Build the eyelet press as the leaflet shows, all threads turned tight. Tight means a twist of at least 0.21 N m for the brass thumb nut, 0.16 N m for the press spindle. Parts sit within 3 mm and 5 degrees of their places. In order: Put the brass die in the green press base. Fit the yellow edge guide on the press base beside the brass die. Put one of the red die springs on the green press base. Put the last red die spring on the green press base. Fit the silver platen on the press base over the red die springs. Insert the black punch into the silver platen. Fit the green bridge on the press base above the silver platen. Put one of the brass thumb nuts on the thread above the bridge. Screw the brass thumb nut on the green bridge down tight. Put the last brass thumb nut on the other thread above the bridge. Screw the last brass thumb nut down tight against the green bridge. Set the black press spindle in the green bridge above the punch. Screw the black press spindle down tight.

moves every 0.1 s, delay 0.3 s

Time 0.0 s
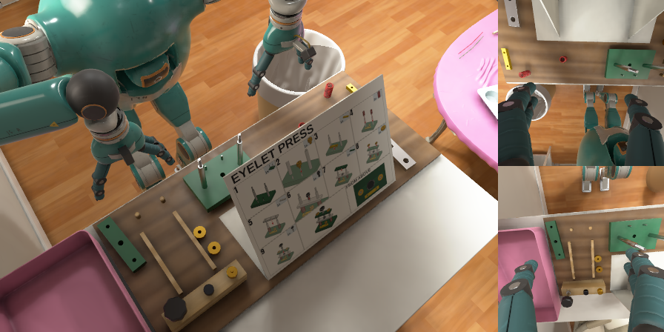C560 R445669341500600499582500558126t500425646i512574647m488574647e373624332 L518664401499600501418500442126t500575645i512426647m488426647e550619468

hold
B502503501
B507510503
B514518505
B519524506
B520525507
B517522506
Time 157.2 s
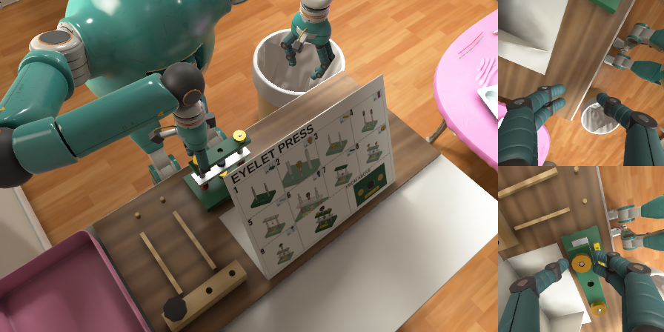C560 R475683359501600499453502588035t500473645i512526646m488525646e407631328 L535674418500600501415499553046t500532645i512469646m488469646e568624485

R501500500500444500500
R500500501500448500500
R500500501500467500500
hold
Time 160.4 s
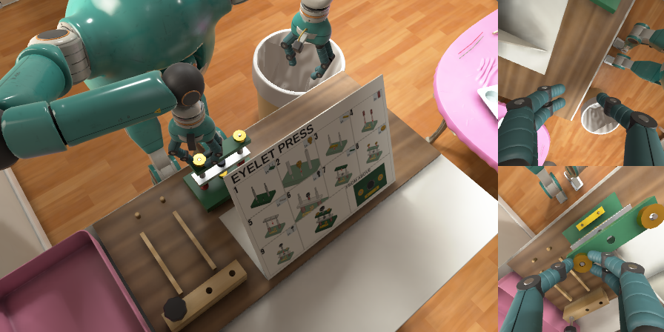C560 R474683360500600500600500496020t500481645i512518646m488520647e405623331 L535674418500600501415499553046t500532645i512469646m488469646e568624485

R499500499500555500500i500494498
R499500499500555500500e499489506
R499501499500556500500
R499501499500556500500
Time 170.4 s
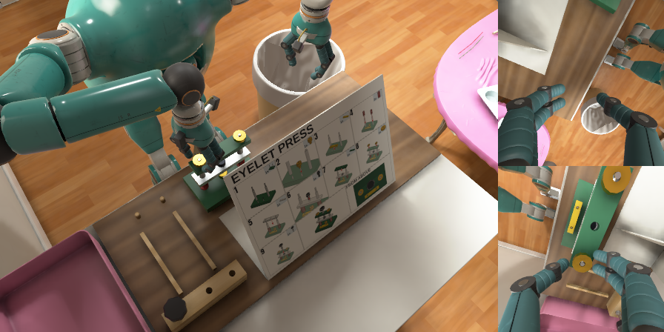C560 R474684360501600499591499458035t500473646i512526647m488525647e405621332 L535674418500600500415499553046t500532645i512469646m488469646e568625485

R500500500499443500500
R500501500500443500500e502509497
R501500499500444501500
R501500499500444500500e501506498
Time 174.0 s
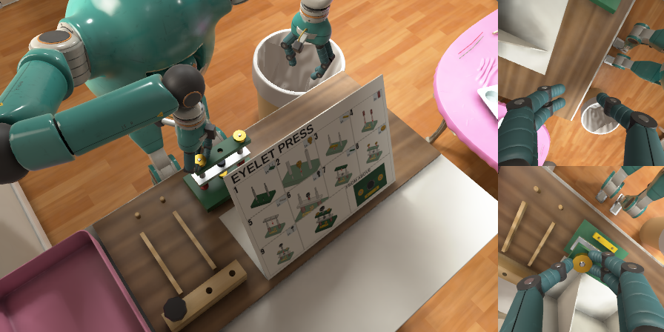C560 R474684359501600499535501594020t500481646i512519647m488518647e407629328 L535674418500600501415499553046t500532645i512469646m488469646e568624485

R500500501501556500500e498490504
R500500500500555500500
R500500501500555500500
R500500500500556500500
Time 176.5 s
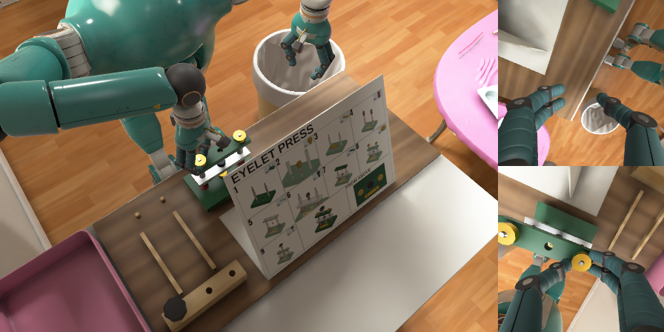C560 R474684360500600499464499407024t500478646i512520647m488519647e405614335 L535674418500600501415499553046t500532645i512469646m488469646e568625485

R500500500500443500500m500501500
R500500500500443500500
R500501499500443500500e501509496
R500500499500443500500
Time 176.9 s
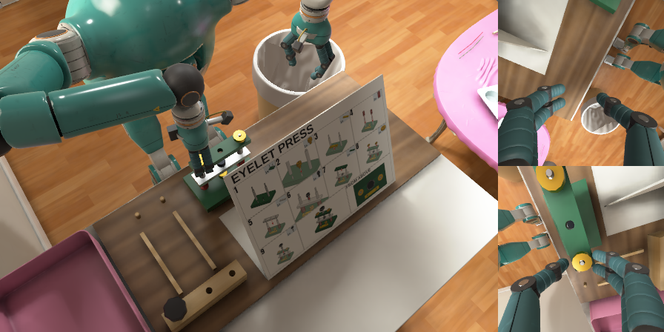C560 R474684360501600499547499412035t500473646i512525647m488525647e405618333 L535674418500600500415499553046t500532645i512469646m488469646e568625485

R500500500500443500500
R500500500500444500500e502508497
R500500499500443500500
R500500499499443500500
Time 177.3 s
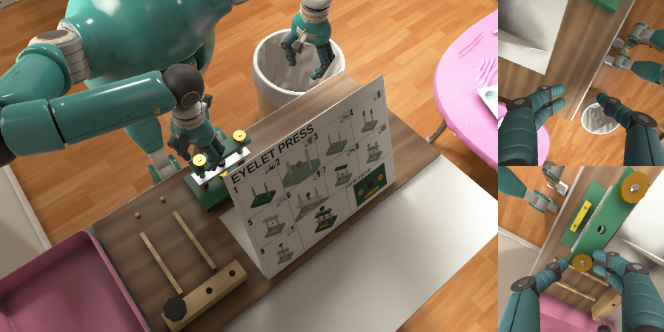C560 R474684359501600499598499479036t500473646i512525647m488526647e405622331 L535674418500600501415499553046t500532645i512469646m488469646e568625485

R501500500500443500500e501507497
R501500500500443500500
R501500500500443500500
R500501500500443500500e503507498
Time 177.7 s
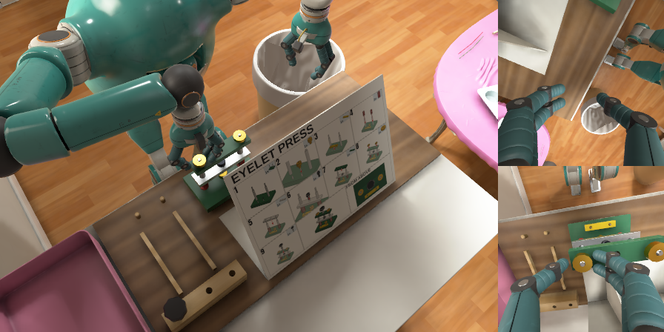C560 R474684359501600499580500560036t500473646i512525647m488526647e406626329 L535674418500600500415499553046t500532645i512469646m488469646e568625485

R500500500500444500500
R500500500499444500500
R501500500499443500500e503507498
R501500501500443500500
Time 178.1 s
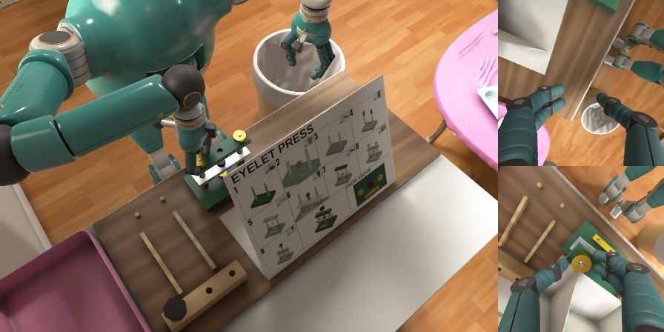C560 R474684359501600500495500600036t500473646i512525647m488526647e407630328 L535674418500600500415499553046t500532645i512469646m488469646e568624485

R500500501500443500500
R500500500500443500500e502509498
R500500500500443500500
R500500501500447500500e503506499
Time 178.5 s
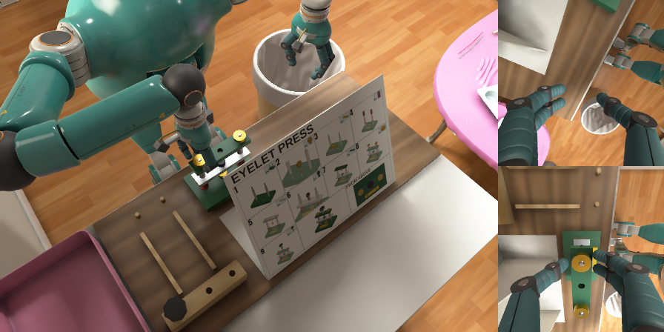C560 R475684359501600499428501569036t500473646i512525647m488526647e408633327 L535674418500600501415499553046t500532645i512469646m488469646e568624485

R500500501500468500500
R500500500500489500500
hold
hold
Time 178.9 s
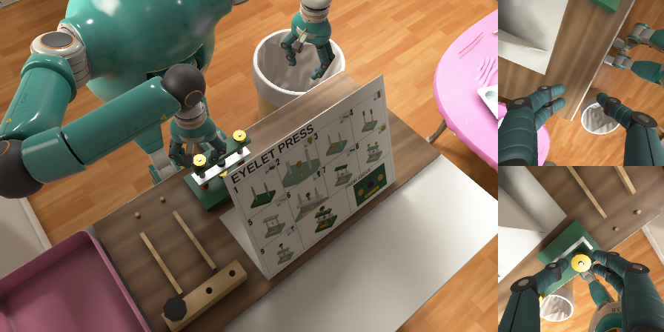C560 R475684359501600499401500487036t500473646i512525647m488526647e409637326 L535674418500600500415499553046t500532645i512469646m488469646e568624485

R500500500499501500500t500506500i500495500m500495500
R501500500499502500500i500494500
R501500500500503500500t500507500i500494500m500494500
R500500500500504500500t500507500i500494500m500494500
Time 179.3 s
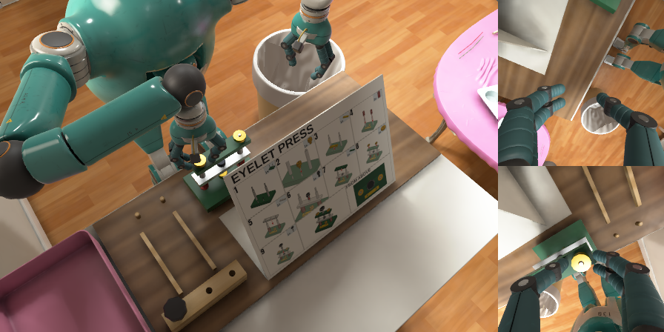C560 R475684359500600499402500483035t500473646i512525647m488525647e409637326 L535674418500600501415499553046t500532645i512469646m488469646e568624485

R500500500500509500500t500507500i500494500m500494500
R500500500500518500500t500501499i500499499m500494500
R499500499500534500500t500505498i500496498m500497499
R499501499500549500500t500511496i500492497m500494498e495492501
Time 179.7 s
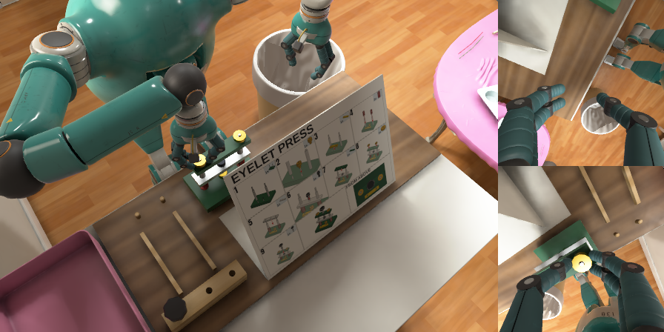C560 R475684359500600499400500491022t500480647i512519648m488519647e409637326 L535674418500600501415499553046t500532645i512469646m488469646e568624485

R500501499500556500500t500515494i500489496m500492496
R500500499500557500500t500513495i500491497m500493497
R499500500500557499500t500512496i500492498e496492502
R499500500500558499500t500511496
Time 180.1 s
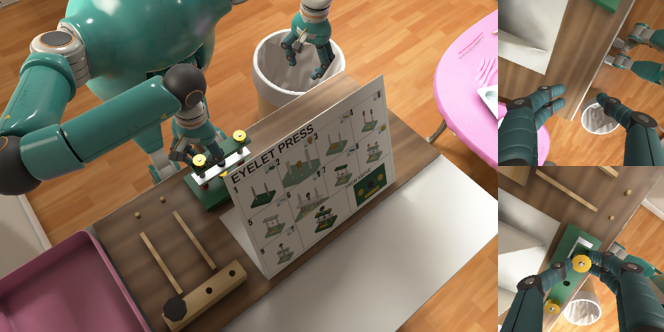C560 R475684359500600499411501545020t500480646i512518647m488517647e409635327 L535674418500600501415499553046t500532645i512469646m488469646e568624485

R499500500500557500500e498490503
R499500500501557500500t500512496
R499500500501558500500t500511496e496490503
R499500500500557500500
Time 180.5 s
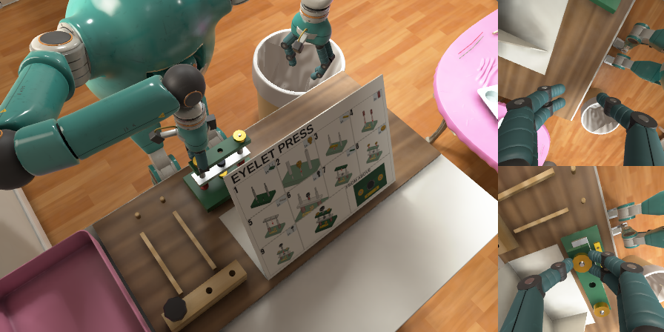C560 R475684359501600499476501597020t500481646i512518647m488518647e407632327 L535674418500600501415499553046t500532645i512469646m488469646e569625485

R499500501500557500500
R499500501500557500500e498491503
R500500501500557500500
R500500501500557500500
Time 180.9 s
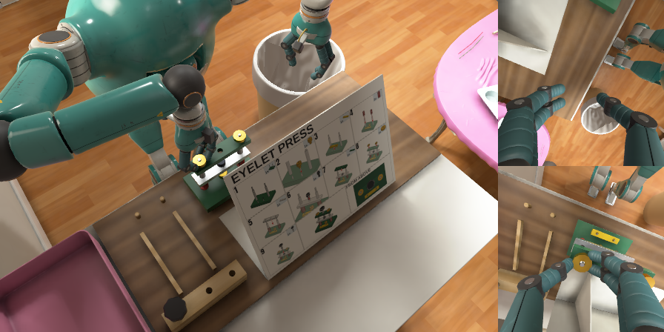C560 R474684359500600499559500581020t500481646i512518647m488518647e406628329 L535674418500600501415499553046t500532645i512469646m488469646e568625485

R500500500500557500500e498490504
R500500500500557500500
R500500500500557500500
R500500500500557500500i500491497e498490504
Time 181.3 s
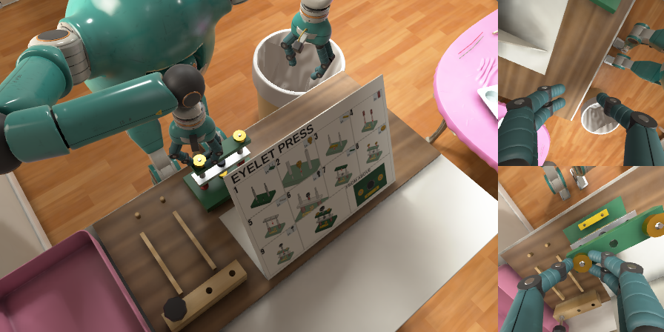C560 R474684359500600499600500507020t500481646i512518647m488518647e406624330 L535674418500600501415499553046t500532645i512469646m488469646e568624485

R500500500500558500500t500512496m500492497
R500500500500556500500i500490496
R500500500500547500500t500514495i500489496m500491497e499491505
R500500500500535500500t500515494m500490496
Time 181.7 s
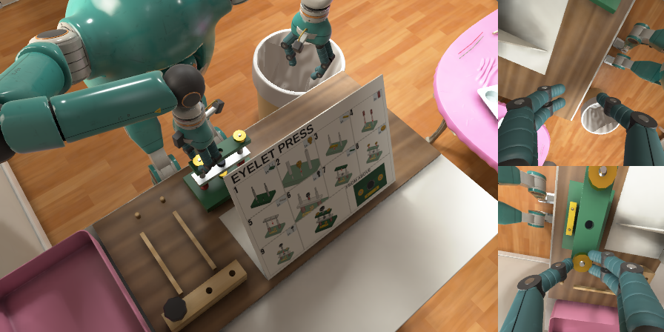C560 R474684360501600500570499429020t500481646i512518647m488518647e405620332 L535674418500600500415499553046t500532645i512469646m488469646e568624485

R500499500500519500500
Rm500490497
R499499499500501500500
hold
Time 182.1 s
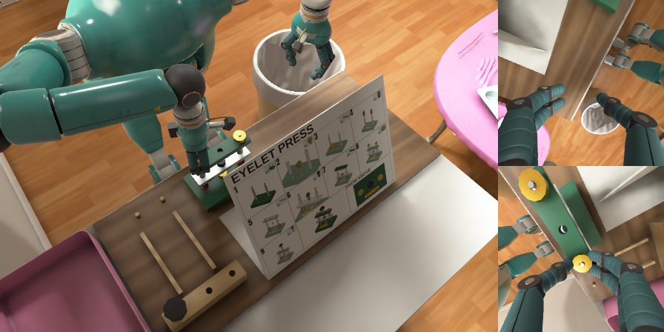C560 R475684360501600500514500401019t500481646i512518647m488517646e405616334 L535674418500600500415499553046t500532645i512469646m488469646e568625485

Rt500517493i500487496m500488496
R500500500500502500500t500525488i500481492m500482492
R500500500500505500500t500526487i500480492m500481492
R500499499500515500500t500526487
R500499499500525500500i500480492
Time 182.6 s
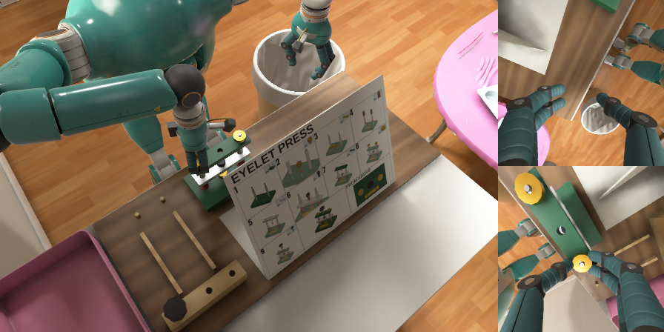C560 R475684360501600500512500401019t500482646i512518647m488517646e405616334 L535674418500600500415499553046t500532645i512469646m488469646e568625485

R500499499499530500500
R500499499500532500500
R500499499500532500500e499492504
R500499499500530500500
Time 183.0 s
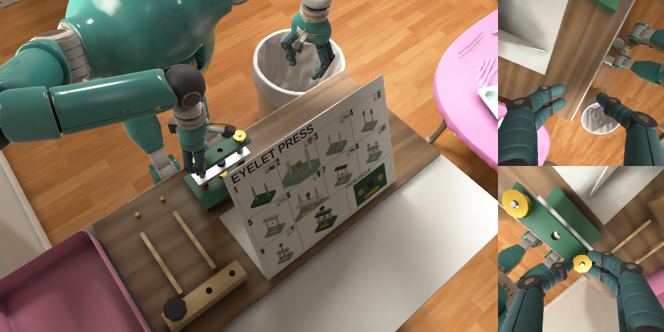C560 R475684360501600500486500401018t500482645i512517646m488517646e405616334 L535674418500600500415499553046t500532645i512469646m488469646e568625485

R500499499500519500500
hold
hold
Rt500520491i500485494m500486494
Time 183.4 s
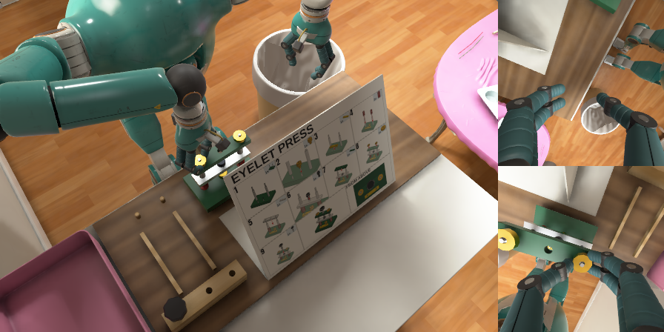C560 R475684360501600499445500417019t500482646i512518646m488517646e405613336 L535674418500600500415499553046t500532645i512469646m488469646e568625485

R499498499t500507498i500495499m500495499
Rt500499500i500501500m500501500
R500496499t500498500i500502500m500502500
R500491499500497500500t500498500i500503500m500504500
R500485499500491500500t500497499i500504500m500505500
R500476498500483500500t500489499i500511500m500512500
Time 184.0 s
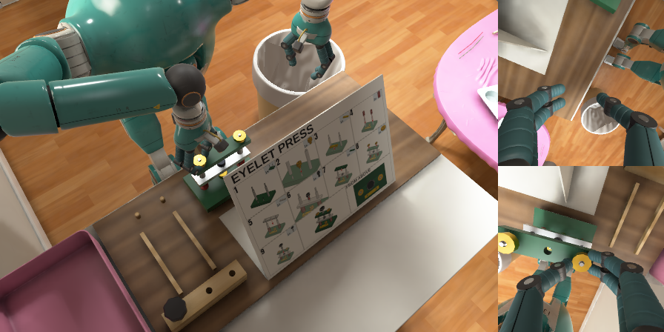C560 R475684360501600499444500417022t500479646i512519647m488518646e405613336 L535674418500600501415499553046t500532645i512469646m488469646e568625485

R499468493500475500500t500482499i500518499m500518500
R498464481500467500500t500485500i500515500e492506496
R497467467500461500500e491510494
R495479453500461500500i500504500e489512493
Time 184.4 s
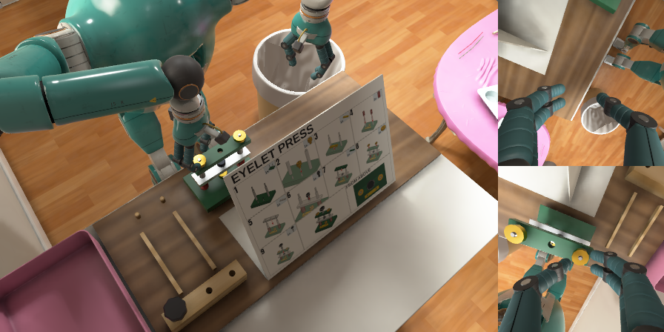C560 R475677359501600499456500410032t500475646i512524647m488523646e404612336 L535674418500600501415499553046t500532645i512469646m488469646e568625485

R494492445499463500500e490513493
R494502442499465500500e492512494
R494509441499467500500e495512494
R494515442499469500500
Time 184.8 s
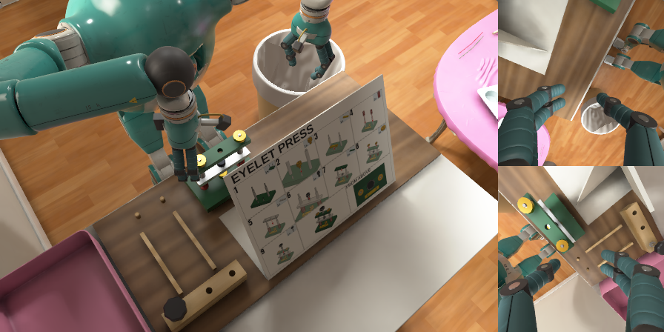C560 R473664345501600500508500400060t500460646i512538647m488538646e399615334 L535674418500600500415499553046t500532645i512469646m488469646e568625485

R494520444499470500500
R495525447499471500500
R495529449499471500500
R495531451499472500500
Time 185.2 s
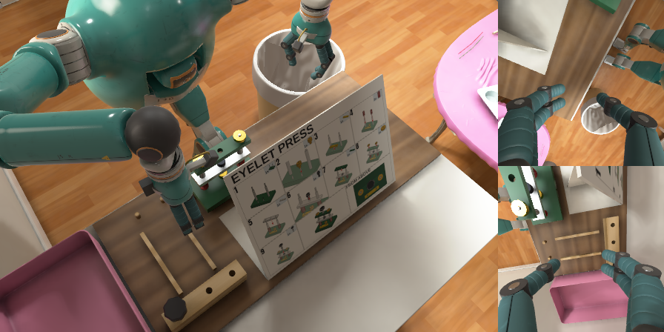C560 R470667320501600500555499417061t500460646i512539647m488538646e397621331 L535674418500600500415499553046t500532645i512469646m488469646e568625485

R496531453499474500500
R497530461499479500500
R498528472499484500500
R499524485499491500500
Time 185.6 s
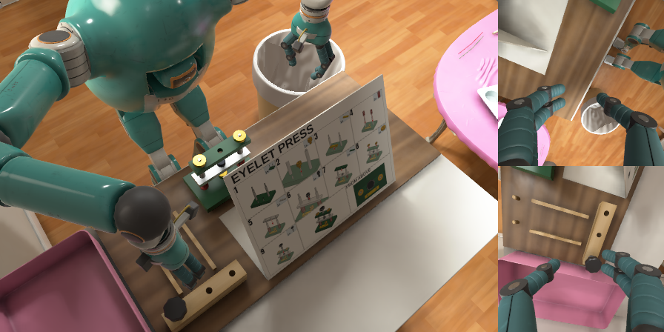C560 R467679297501600500585499447061t500460646i512539647m488538646e399630328 L535674418500600500415499553046t500532645i512469646m488469646e568625485

R500519495
R500510499
hold
hold
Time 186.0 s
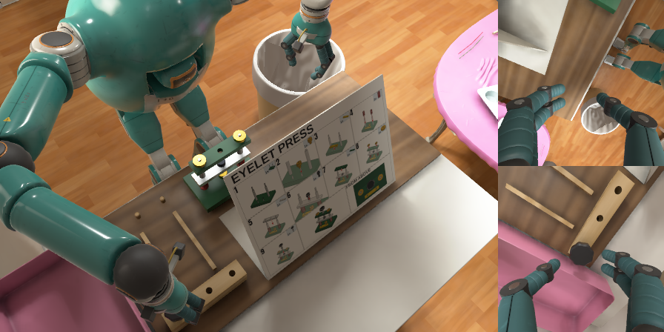C560 R465693284500600500595500469061t500460646i512539647m488538646e403638325 L535674418500600500415499553046t500532645i512469646m488469646e568625485

hold
R501505502t500505500i500495500m500495500
R501511504
R500511503t500505500i500495500m500495500
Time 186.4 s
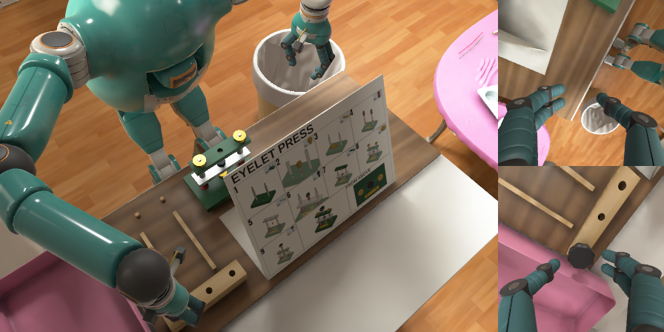C560 R465694283500600499595500469061t500460646i512539647m488538646e403639325 L535674418500600500415499553046t500532645i512469646m488469646e568625485

R500508501t500503500
R500504500t500510498i500492499m500493499
Rt500504500i500497500m500497500
Rt500499500i500499500m500500501
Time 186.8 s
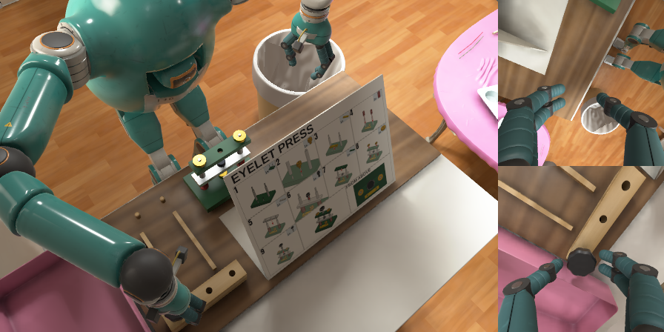C560 R465698284500600499595499469052t500465646i512534647m488534646e402640325 L535674418500600501415499553046t500532645i512469646m488469646e568625485

Ri500502501m500502501
Rt500504500i500496500m500496500
Rt500505500i500495500m500494500
Ri500494500
Rt500499500i500494500m500499500
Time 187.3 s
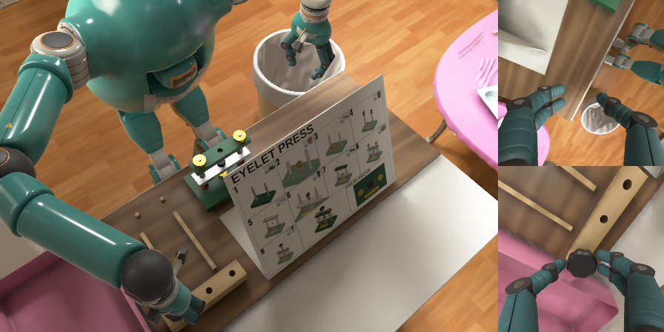C560 R465699284500600499595499469047t500468645i512531647m488532647e402640325 L535674418500600501415499553046t500532645i512469646m488469646e568625485

Rt500504499i500497499m500497499
Rt500511497i500494498m500492498
Rt500517495i500491497m500489497
Rt500513497i500493498m500491498
R500499500500499500500i500492498m500490498
